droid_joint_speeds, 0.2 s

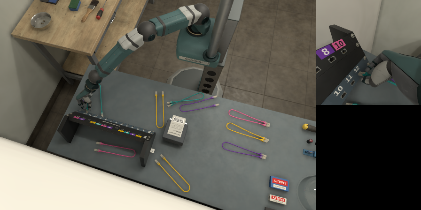R joints -49 70 47 23 52, 559 636 912, -21 48 -85, 97 17 -15, 8, tips 14 30 124, 15 62 125, 7 45 63. Torso joints 667. Base. Camera -45 936 2090, 16 -34 -93, -95 -30 -5

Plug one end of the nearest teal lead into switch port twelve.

[0.02, -0.30, 0.99, -1.37, 0.45, 0.91, 0.000, 0.000, 0.000, 0.003, 0.005, 0.000, 0.000, -0.003, 0.022, 0.000, 0.000, 0.000, 0.00]
